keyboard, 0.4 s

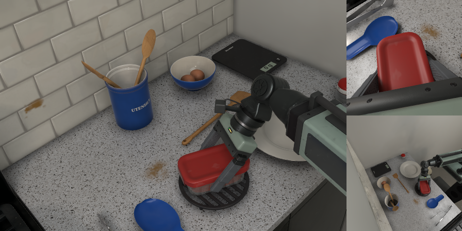R 14 775 668, -57 80 -17, -30 -1 95, 97. Camera 1745, -6 66 75, 100 9 0

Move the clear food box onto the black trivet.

> f1 z13
